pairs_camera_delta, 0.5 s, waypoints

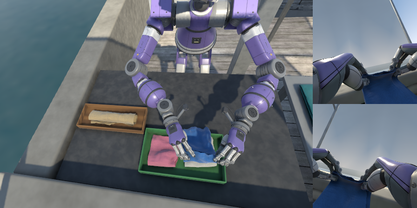R 132 199 643, 49 87 6, -17 17 -97, 0, tips 13 41 125, 26 48 125, 2 51 127, -13 47 122. L 231 207 629, -57 79 24, 18 -17 97, 0, tips 17 -43 122, 21 -58 125, 4 -57 124, -12 -53 122. Base. Camera 1647, -11 -52 -85

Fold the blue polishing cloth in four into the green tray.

R: position x=-3 y=+32 z=-6 rotation rx=-3.2 ry=-0.3 rz=+0.5 grip=+1 thumb thumb_x=+5 thumb_y=+28 thumb_z=-12 index index_x=-7 index_y=-13 index_z=-6 middle middle_x=+2 middle_y=-11 middle_z=-6 ring ring_x=+0 ring_y=+1 ring_z=+0 | L: position x=-3 y=+32 z=-7 rotation rx=-3.2 ry=-0.3 rz=-0.2 thumb thumb_x=+1 thumb_y=-22 thumb_z=-11 index index_x=-1 index_y=+17 index_z=-7 middle middle_x=+0 middle_y=+5 middle_z=-2 | base forward=+0 left=+0 turn_left=+0.0
